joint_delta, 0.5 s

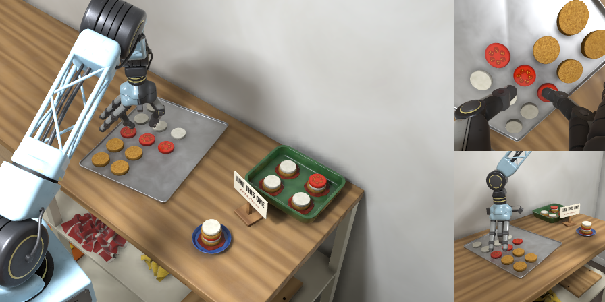R joints -21 57 24 87 -29 43 -90, 660 458 937, -1 1 -100, -84 54 1, 44, tips 0 -35 176, 30 125 157, 0 33 178, -30 125 157. Torso joints 641. Base. Camera -40 -786 2195, 46 54 -70, 76 -64 1

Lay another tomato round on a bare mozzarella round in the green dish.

R450519497476501502539501t500500500i500500500m500500500r500500500 B500500500
